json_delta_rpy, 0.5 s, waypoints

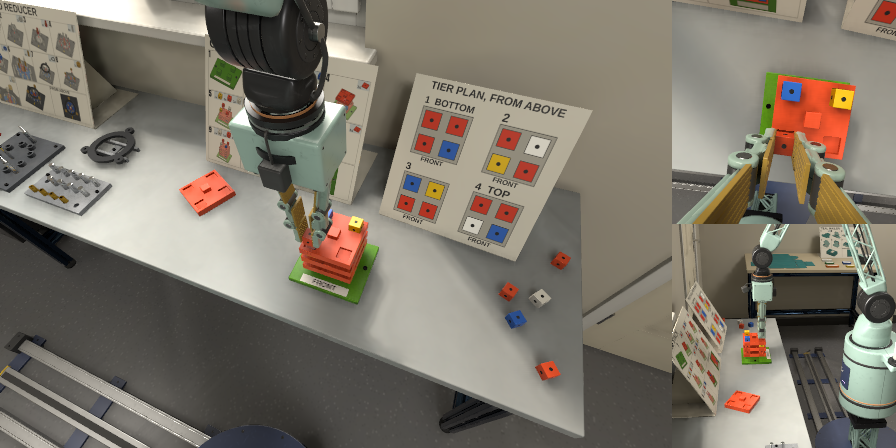R 530 -24 141, 0 0 -100, 0 -100 0, 21. Camera 247 -213 619, 53 26 -81, 38 -92 -4

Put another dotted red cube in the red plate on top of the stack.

{"arm": {"position": {"x": 0.6, "y": -0.8, "z": -13.6}, "grip": 0.07}}
